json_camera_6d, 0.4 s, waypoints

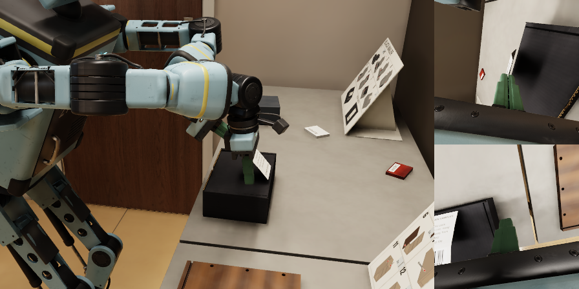R 73 76 1067, 12 91 40, -19 41 -89, 0. L 52 -9 1189, 80 60 11, -57 69 45, 0. Base. Camera 669, 1 -90 -43
{"right": {"position": [0.073, 0.076, 1.067], "rotation": [0.974, -0.027, -0.224, -0.193, 0.414, -0.889], "gripper": 0.000}, "left": {"position": [0.052, -0.009, 1.189], "rotation": [-0.190, 0.419, -0.888, -0.575, 0.686, 0.446], "gripper": 0.000}, "base": [0.000, 0.000, 0.000]}

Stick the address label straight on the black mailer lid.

{"right": {"position": [0.073, 0.076, 1.067], "rotation": [0.974, -0.027, -0.224, -0.193, 0.414, -0.889], "gripper": 0.000}, "left": {"position": [0.041, 0.002, 1.197], "rotation": [-0.190, 0.419, -0.888, -0.575, 0.686, 0.447], "gripper": 0.000}, "base": [0.000, 0.000, 0.000]}
